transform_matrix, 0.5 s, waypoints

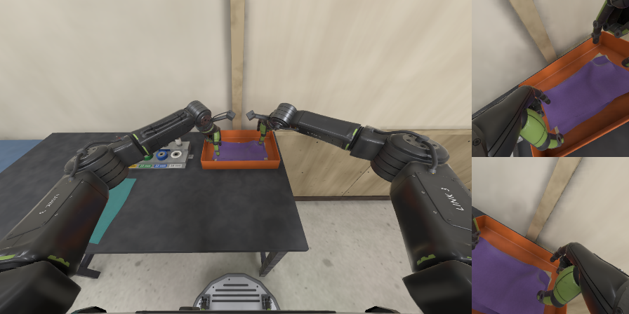R 670 -108 951, 13 15 -98, 99 1 13, 44, tips 15 7 124, 15 87 125, 7 43 75, -10 40 66, -21 39 59. L 620 75 919, -21 -14 -97, -98 1 21, 45, tips 15 -7 124, 16 -90 125, 6 -44 74, -10 -40 66, -22 -39 60. Base. Head 0 46. Camera 106 0 1396, 69 0 -72, 0 -100 0
right matrix: -0.029 0.992 0.125 0.670 0.988 0.010 0.153 -0.108 0.151 0.128 -0.980 0.951; gripper: 0.044; thumb: 0.015 0.007 0.124; index: 0.015 0.087 0.125; middle: 0.007 0.043 0.075; ring: -0.010 0.040 0.066; little: -0.021 0.039 0.059
left matrix: 0.018 -0.978 -0.206 0.620 -0.989 0.012 -0.145 0.075 0.144 0.206 -0.968 0.919; gripper: 0.045; thumb: 0.015 -0.007 0.124; index: 0.016 -0.090 0.125; middle: 0.006 -0.044 0.074; ring: -0.010 -0.040 0.066; little: -0.022 -0.039 0.060
base: 0.000 0.000 0.000
head: -0.001 0.801

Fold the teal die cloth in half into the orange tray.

right matrix: -0.004 0.998 0.063 0.597 0.988 -0.006 0.151 -0.102 0.151 0.063 -0.986 0.960; gripper: 0.046; thumb: 0.015 0.005 0.124; index: 0.015 0.088 0.125; ring: -0.010 0.041 0.066; little: -0.021 0.040 0.059
left matrix: -0.008 -0.995 -0.104 0.584 -0.990 0.023 -0.142 0.082 0.144 0.102 -0.984 0.958; gripper: 0.046; thumb: 0.015 -0.005 0.124; index: 0.015 -0.089 0.126; little: -0.021 -0.039 0.060
